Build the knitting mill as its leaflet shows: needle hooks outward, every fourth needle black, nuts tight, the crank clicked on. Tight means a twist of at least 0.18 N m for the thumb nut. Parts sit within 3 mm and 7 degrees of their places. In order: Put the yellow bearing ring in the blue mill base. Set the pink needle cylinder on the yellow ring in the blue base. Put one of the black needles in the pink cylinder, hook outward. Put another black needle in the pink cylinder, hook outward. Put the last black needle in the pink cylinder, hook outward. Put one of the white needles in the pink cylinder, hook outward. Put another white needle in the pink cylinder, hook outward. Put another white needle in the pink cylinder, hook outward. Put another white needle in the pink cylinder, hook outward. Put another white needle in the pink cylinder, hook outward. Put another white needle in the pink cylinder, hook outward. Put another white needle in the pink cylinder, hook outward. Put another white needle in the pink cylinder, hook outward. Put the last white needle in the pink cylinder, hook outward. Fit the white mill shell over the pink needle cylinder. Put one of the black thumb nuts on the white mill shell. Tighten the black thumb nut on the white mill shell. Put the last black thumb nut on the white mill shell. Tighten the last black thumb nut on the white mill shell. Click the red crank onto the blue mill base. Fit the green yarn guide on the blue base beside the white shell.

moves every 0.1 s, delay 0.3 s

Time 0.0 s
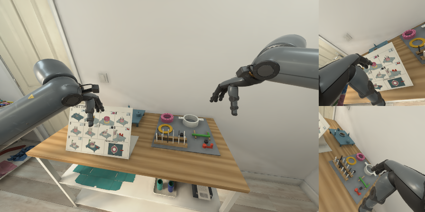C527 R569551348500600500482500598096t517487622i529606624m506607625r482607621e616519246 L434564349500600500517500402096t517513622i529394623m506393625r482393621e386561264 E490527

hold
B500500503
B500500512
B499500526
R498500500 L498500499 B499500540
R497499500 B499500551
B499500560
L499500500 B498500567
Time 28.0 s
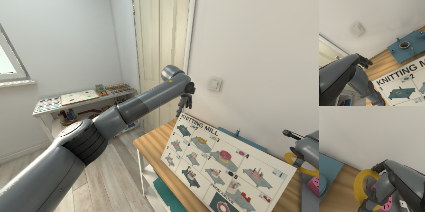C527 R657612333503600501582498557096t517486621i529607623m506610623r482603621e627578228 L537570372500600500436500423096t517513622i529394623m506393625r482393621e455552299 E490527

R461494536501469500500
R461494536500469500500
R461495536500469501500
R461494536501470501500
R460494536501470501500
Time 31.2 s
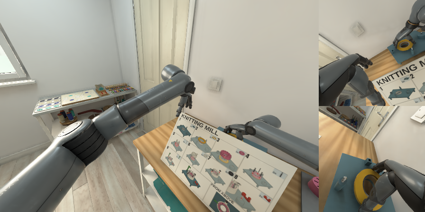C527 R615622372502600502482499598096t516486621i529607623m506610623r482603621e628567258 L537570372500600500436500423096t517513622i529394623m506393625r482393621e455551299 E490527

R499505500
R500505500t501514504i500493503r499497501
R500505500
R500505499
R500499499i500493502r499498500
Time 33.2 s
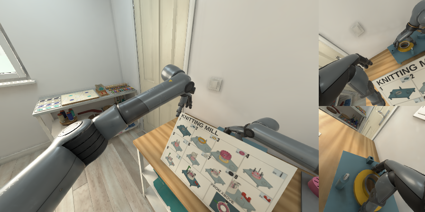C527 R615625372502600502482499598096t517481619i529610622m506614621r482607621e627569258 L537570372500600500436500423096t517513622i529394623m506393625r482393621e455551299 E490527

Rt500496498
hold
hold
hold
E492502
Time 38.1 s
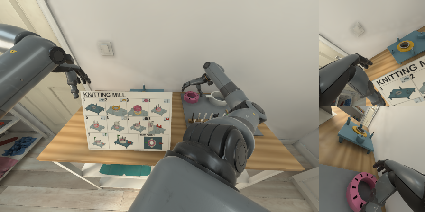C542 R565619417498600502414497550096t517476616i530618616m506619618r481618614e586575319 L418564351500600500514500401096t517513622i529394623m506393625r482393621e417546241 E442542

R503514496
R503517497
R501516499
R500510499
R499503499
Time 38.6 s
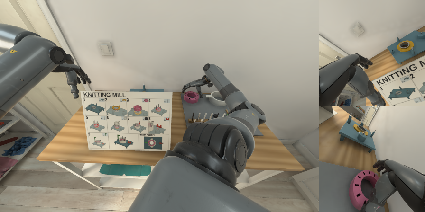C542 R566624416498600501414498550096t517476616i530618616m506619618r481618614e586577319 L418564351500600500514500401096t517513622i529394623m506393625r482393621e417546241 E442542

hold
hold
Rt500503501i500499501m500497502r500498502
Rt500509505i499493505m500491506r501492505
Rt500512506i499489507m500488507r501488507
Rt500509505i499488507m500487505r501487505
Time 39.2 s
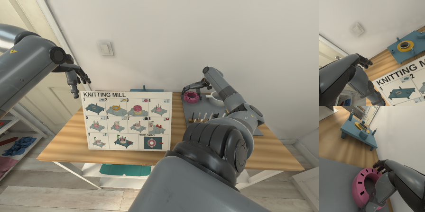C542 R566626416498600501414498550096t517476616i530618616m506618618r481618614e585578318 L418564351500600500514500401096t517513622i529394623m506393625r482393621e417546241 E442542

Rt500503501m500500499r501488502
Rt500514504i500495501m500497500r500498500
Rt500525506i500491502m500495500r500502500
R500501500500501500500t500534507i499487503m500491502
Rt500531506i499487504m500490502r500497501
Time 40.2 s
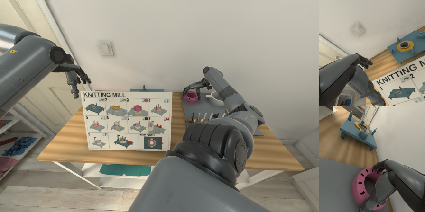C542 R566626416498600501414498551096t516486621i530610621m506612622r482606621e585578318 L418564351500600500514500401096t517513622i529394623m506393625r482393621e417546241 E442542

R500498499
R499494500
R496485500500498501500e502492501
R489475499500496500500
R472470498500490500500
R454470496500483500500
R445470496500480500500i499487504
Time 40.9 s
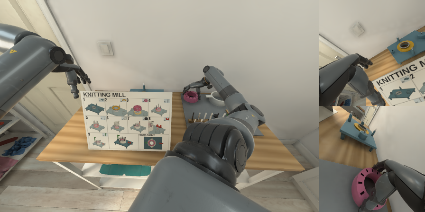C542 R565622416497600501413497549096t517486621i529610621m506612622r482605621e586575318 L418564351500600500514500401096t517513622i529394623m506393625r482393621e417546241 E442542

R442471496500480500500
R442473496500482500500e484486521
R441476496500485501500e483486520
R440480495500491501500e484488518
R439484495e486490514
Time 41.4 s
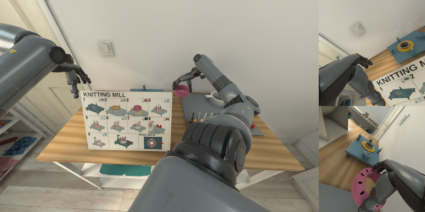C542 R539607414498600500402498519096t517486621i530610621m506612622r482605621e580570328 L418564351500600500514500401096t517513622i529394623m506393625r482393621e417546241 E442542

R438491495500504500500e489491510
R437496495500511500500
R437501495500517501500
R437505495500521501500t500527505i500486504m500488502
R438508495500522501500
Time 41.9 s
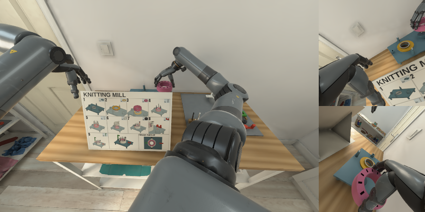C542 R506599412498600499401499513096t517486621i530610621m506612622r482605621e572564336 L418564351500600500514500401096t517513622i529394623m506393625r482393621e417546241 E442542

R442509496501521501500
R461514497501515502500e487486509
R481518498501508502500
R494513499
R499504500
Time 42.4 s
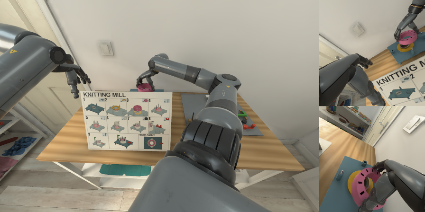C542 R474603409499600499412499547096t517486621i530610621m506612622r482605621e564555342 L418564351500600500514500401096t517513622i529394623m506393625r482393621e418546241 E442542

R500500500
Rt500527505i500487504
hold
hold
hold
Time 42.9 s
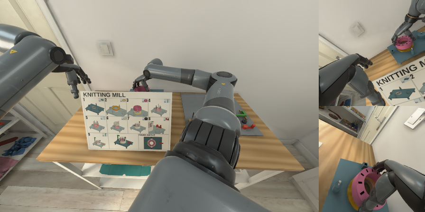C542 R471608409497600500414498550096t517486621i529610621m506612622r482605621e564556342 L418564351500600500514500401096t517513622i529394623m506393625r482393621e417546241 E442542

R500500499501500499500
R499502497502499498500
R499502496503499498500
R500502498t500526505i500487504m500487503
R500502499i500487504
R500502500i500487504
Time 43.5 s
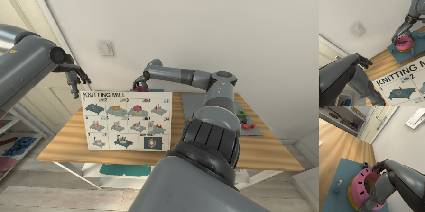C542 R471609409499600502413498550096t517486621i530610621m506612622r482605621e564556342 L418564351500600500514500401096t517513622i529394623m506393625r482393621e417546241 E442542

R500502500i500487504
R500502500i500487504
R500502499i500487504
R500503499t499526505i500487504
R500505499i500487504
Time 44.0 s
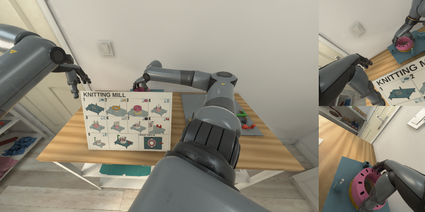C542 R471611408499600503413498550096t517486621i529610621m506612623r482605621e564556342 L418564351500600500514500401096t517513622i529394623m506393625r482393621e417546241 E442542

R500505500i500487504
R500504500t500526505i500487504
Ri500488504
R500499499i500488504r500494501
R500499500i500488504r500494501
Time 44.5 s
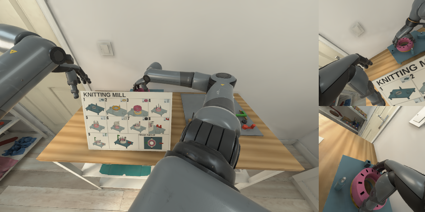C542 R471613408499600503413498550096t517485621i529610621m506611623r482605621e564558342 L418564351500600500514500401096t517513622i529394623m506393625r482393621e417546241 E442542

Ri500487504r500494501
Ri500487504r500494501
Ri500487504r500494502
Ri500488504r500494502
R500499497i500488504r500494502
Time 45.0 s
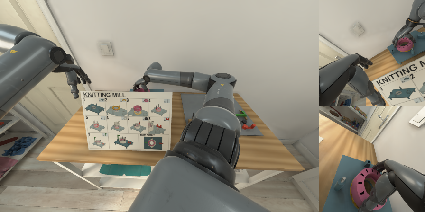C542 R471613408499600503413498550096t517485621i529610621m506611623r482605621e564558342 L418564351500600500514500401096t517513622i529394623m506393625r482393621e417546241 E442542

R500499492i500488504r500495501
R500499488t501526505i500487504r500495501
R499500485i500487504r500494501
R499500483t505525505i500487504m499486502r500493502
R499499481i500487504m499485502r500492502
R500499480t507524505i500487504m499485502r500493502
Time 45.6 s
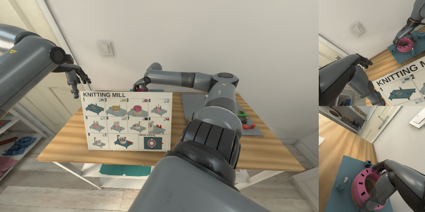C542 R471613405499600503413497550096t513487621i530611621m506613623r482607621e566556340 L418565351500600499514499401096t517513622i529394623m506393625r482393621e417546240 E442542

R499500482t508524505i500487504m499485502r499492502
R499500487i500487504m499485502r499492502
R499500493t508524505i500487504m499485502r499492502
R499500497i500487504m499485502r499492502
R500500498i500487504m499486502r499492502
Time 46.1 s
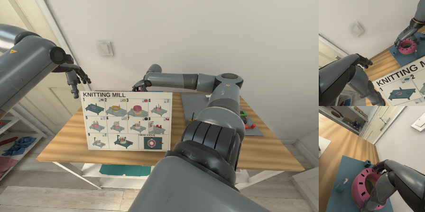C542 R471613399499600503413497549096t514487621i530611621m506613623r482607621e568557338 L418565351500600500514500401096t517513622i529394623m506393625r482393621e417546241 E442542

R500500498i500487504m499487502r499493502
Rt503525505i500487504m499487502r499494502
Rt501525505i500487504m499487502r499494501
Ri500487504m499487502r499495501
Ri500488503m499487502r499495501
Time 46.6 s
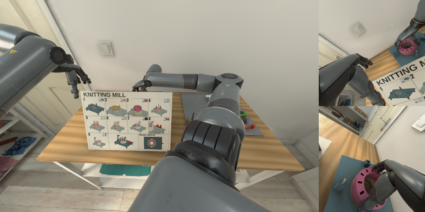C542 R471613400499600503413498549096t519486621i530610621m506612623r482605622e568557339 L418564351500600500514500401096t517513622i529394623m506393625r482393621e417546241 E442542

Rt500525505i500488503m499487502r499495501
Ri500488503m499487502r499495501
Ri500488504m499487502r499495501
Ri500489504m499487502r499495501
R499499499500498500500t500525505i500488504m499487502r499495501
R499499499500496500500t499525505i500488503m499487502r499495501e499497501
R500499499500495500500i500488503m499487502r499494501e499497501
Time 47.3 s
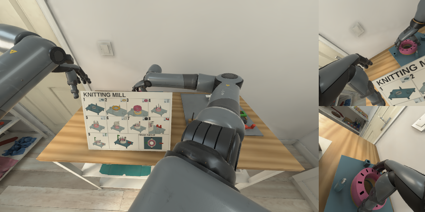C542 R471613400499600503413498550096t519485621i529610621m506611623r482605621e568556339 L418564351500600500514500401096t517513622i529394623m506393625r482393621e417546241 E442542

Ri501489503m499488502r499494501
Ri501489503m499487502r499494501
Ri501489503m499487502r499494501
Ri501489503m499487502r499494501
R500499500t499513503i500495502m500494501r500497501
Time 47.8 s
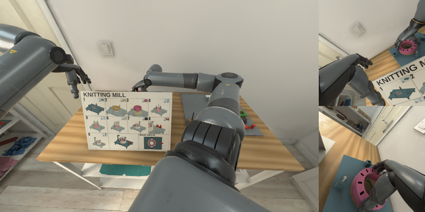C542 R471613399499600503411498545096t518485621i529609621m506611623r482604621e568556339 L418565351500600500514500401096t517513622i529394623m506393625r482393621e417546241 E442542

Rt500501500i500500501m500500501r500500501
Rt500499499i500501499m500501499r500501500
Rt500499499i500501499m500502499r500502500
Rt500498499i500502498m500502498r500502499
Rt500497499i500503498m500503498r500503499
Rt500491496i501507495m500506495r499511493
Rt499493496i501506496m500505496r499509494
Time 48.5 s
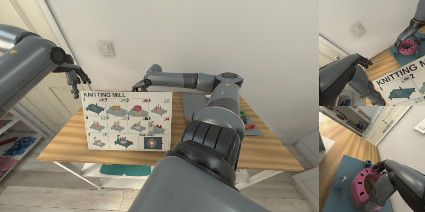C542 R471613400499600503411498545096t518483620i530611620m506613622r482607621e568556339 L418564351500600500514500401096t517513622i529394623m506393625r482393621e417546241 E442542

Ri500503498r499508495
Ri500501500
Rr500502499
Rt500498499
R500495500
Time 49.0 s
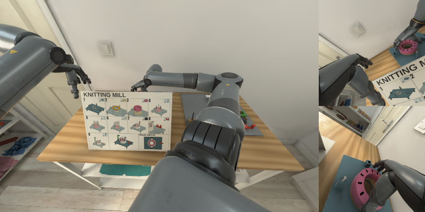C542 R471613400499600503411498545096t517477616i530618616m506619617r481618614e568556339 L418564351500600500514500401096t517513622i529394623m506393625r482393621e417546241 E442542

R500488500
R500483499
R500482499
R500486500
R500493500
hold
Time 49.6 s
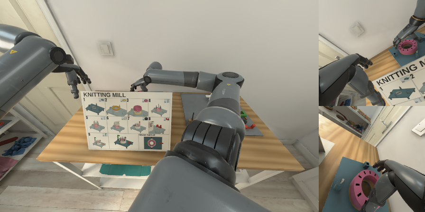C542 R471608399499600503411498545096t517477617i530618616m506619617r481618614e568555339 L418564351500600500514500401096t517513622i529394623m506393625r482393621e417546241 E442542

hold
hold
R500497500 L500497500
R500493500e500491500 L500493500e501494501
R500488500e500485500 L500488499e499488500
R500484499e500482500 L500483499e499483499
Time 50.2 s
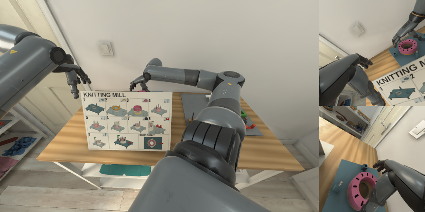C542 R471605400499600503411498545096t517477617i530618616m506619617r481618614e568554339 L418564351500600500514500401096t517513622i529394623m506393625r482393621e417546241 E442542

R500480499e500480500 L500480499e500480500
R500476499e500481500 L500477500e501479501
R500474500e500480500 L500475500e501477501
R500477500e500478500 L501476500e500477500
R500478500e500477500 L500477499e500477500
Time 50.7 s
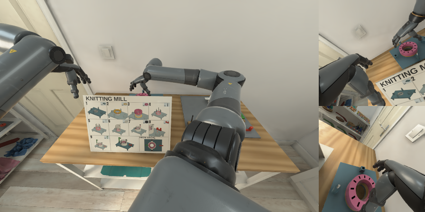C542 R471604400499600503411498545096t517477617i530618616m506619617r481618614e568554339 L418563351500600500514500401096t517513622i529394623m506393625r482393621e418545241 E442542

R500481500e500481500 L500481499e500481500
R500484500e500485500 L500485500e500485500
R500483500e500483500 L500483500e500483500
R500483500e500482500 L500483500e499482499
R500481499e500480500 L500481499e499481499
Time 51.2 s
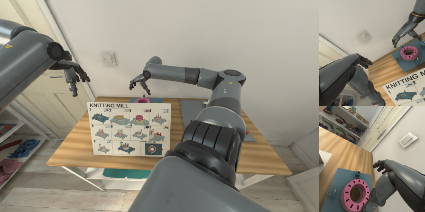C542 R471603400499600503411498545096t517477617i530618616m506619617r481618614e568553339 L418562351500600500514500401096t517513622i529394623m506393625r482393621e418544241 E442542

R500478499e500479500 L500479499e500479500
R500480499e500481500 L500480500e501481501
R500481500e500481500 L500480500e501481501
R500482500e500482500 L500482500e500482500
R501483500e500483500 L500483500e500483500
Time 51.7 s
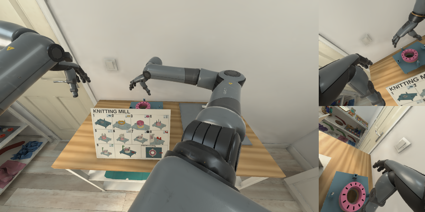C542 R471603400499600503411498545096t517477617i530618616m506619617r481618614e568552339 L418562351500600500514500401096t517513622i529394623m506393625r482393621e418543241 E442542

R500483500e500483500 L500484500e500484500
R500481500e500481500 L500482499e499482499
R500480499e500480500 L500480499e499480499
R500480499e500479500 L500479500e500479500
R500478500e500478500 L500477500e501478501
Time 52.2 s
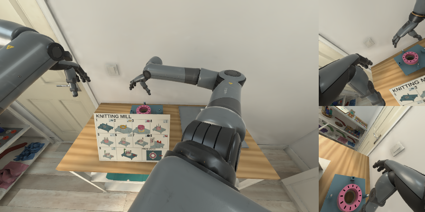C542 R471603400499600503411498545096t517477617i530618616m506619617r481618614e568554339 L418563351500600500514500401096t517513622i529394623m506393625r482393621e418545241 E442542

R500477500e500478500 L500478500e500478500
R500478500e500478500 L500478500e500478500
R500478500e500478500 L500478499e499477499
R500479500e500479500 L500479499e499479499
R500482499e500479500 L500482500e499482500
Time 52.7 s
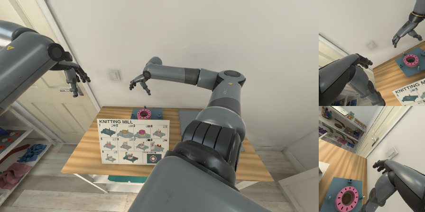C542 R471604400499600503411498545096t517477617i530618616m506619617r481618614e568554339 L418563351500600500514500401096t517513622i529394623m506393625r482393621e418545241 E442542

R500487499e500481500 L500487500e499485499
R500492500e500488500 L500492500e499490499
hold
hold
L500499500
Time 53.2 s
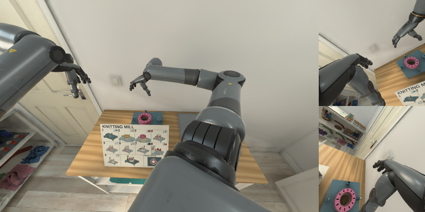C542 R471605399499600503411498545096t517477617i530618616m506619617r481618614e568554339 L418565351500600500514500401096t517513622i529394623m506393625r482393621e417545241 E442542

hold
hold
hold
Rt500499500i500498502m500493502r500499500
Rt499503502i499494504m500469501r502481503
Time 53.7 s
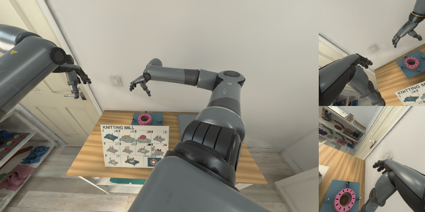C542 R471605400499600503411498545096t517477617i530618616m506619617r481618614e568554339 L418565351500600500514500401096t517513622i529394623m506393625r482393621e417546241 E442542

Rt500508504i499490506m500436481r505440493
Rt500510505i499490506m500436461r506427465
Rt500508504i499493504m500461463r504448454
Rm500486475r501480462
hold
Rm500499495r500499494
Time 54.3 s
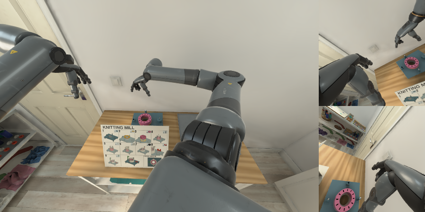C542 R471605400499600503411498545079t517484621i529608622m506550592r487549595e568554339 L418565351500600500514500401096t517513622i529394623m506393625r482393621e417546241 E442542

Rm500500498r500500497
hold
Rt500505501i500499500
R500495499t500513502i499494502
R500489499t500517501i499489501
R500484499t500514501i499485501
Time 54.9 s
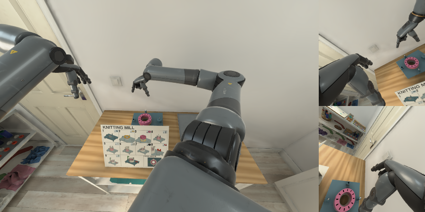C542 R471605400499600503411498545071t517487622i529606624m506544575r487540567e568554339 L418565351500600500514500401096t517513622i529394623m506393625r482393621e417546241 E442542

R501482499t500511500
R506486497500504500500t500512500i499491500
R514495494500510500500t500515500i499489500
R529509489499518499500t500513500i499489500
R542521484499527500500t500509500i499490500
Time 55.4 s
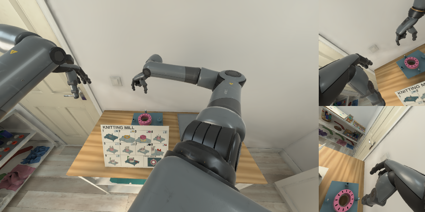C542 R472598399499600503412498547040t517510624i527588625m506544575r487540567e569554338 L418565351500600500514500401096t517513622i529394623m506393625r482393621e417546241 E442542

R550528481500532500500t500506500i499489500
R552529479500534500500t500507500i499487500
R552530479500534500500t500499499i500496499
R551531479500534500500t500506498i499492498m500500498r500500498e523518461
R551531479499534499500t500502500i500496500m500499500r500500499e519514463
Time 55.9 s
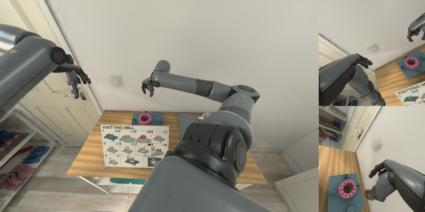C542 R491607392500600503439498579018t517524624i526572625m506544575r487540567e585568323 L418564351500600500514500401096t517513622i529394623m506393625r482393621e417546241 E442542

R552531479499534499500e513525460
R552532479499534500500t500502501m500500501r500500501e507531458
R552532479499534500500t500503499i500496499m500500499e501535456
R552532479499534500500t500501500i500499500m500501500e497532458
R551532479499534500500
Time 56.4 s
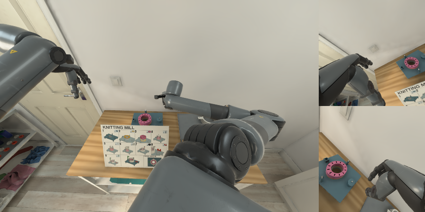C542 R519623381501600502498498600009t517528624i525564625m506543575r487540566e594581301 L418564351500600500514500401096t517513622i529394623m506393625r482393621e417546241 E442542

R551533478499534499500
R551532478499534499500e495513469
R552532479500535500500e493512472
R552532479500534500500e491513475
R551532479499534500500e489514478
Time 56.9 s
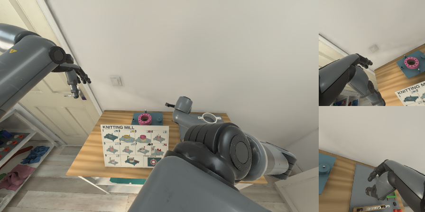C542 R547639370501600500558499581008t517529624i525563625m506544575r487540567e593593280 L418564351500600500514500401096t517513622i529394623m506393625r482393621e417546241 E442542

R551531479499534500500e488514482
R551530480500533500500e487514486
R549530481500532500500e487514490
R538526485500525499500
R524522490500516499500
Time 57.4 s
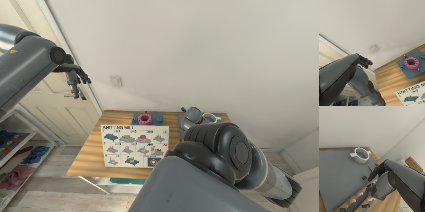C542 R575656359500600500595500530008t517529624i525563625m506544575r487541567e587600268 L418564351500600500514500401096t517513622i529394623m506393625r482393621e417546241 E442542

R511514495500508500500
R503505498
hold
hold
Rt503502500
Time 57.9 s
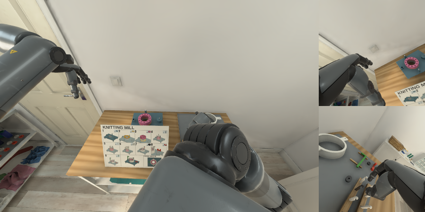C542 R590667353500600500600500497008t517529624i525563625m506544575r487541567e583604266 L418564351500600500514500401096t517513622i529394623m506393625r482393621e417546241 E442542

Rt506502500
hold
Rt505501500
hold
R500500500
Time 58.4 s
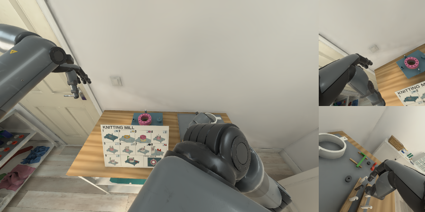C542 R590667353500600500600500497006t522531624i525563625m506544575r487541567e583604266 L418564351500600500514500401096t517513622i529394623m506393625r482393621e417546241 E442542

hold
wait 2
R498506505500499500500
R496512509
R496516507500499499500
R498516503
